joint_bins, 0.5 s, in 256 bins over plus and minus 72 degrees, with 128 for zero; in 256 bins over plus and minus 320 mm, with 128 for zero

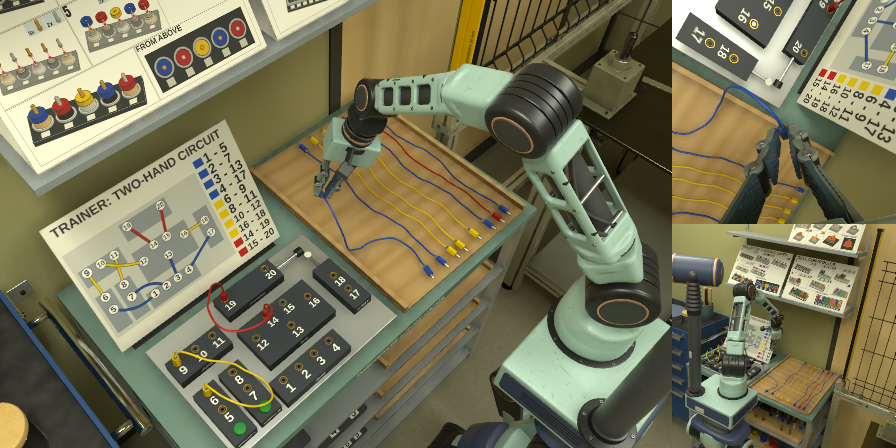R joints -31 31 -33 104 43 39 15, 592 95 198, 29 18 -94, 63 70 33, 13. Torso joints 387. Base. Camera -25 697 1208, 42 -44 -80, -71 -71 1

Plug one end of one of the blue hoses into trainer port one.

112 120 129 137 140 142 168 0 128 128 128 128
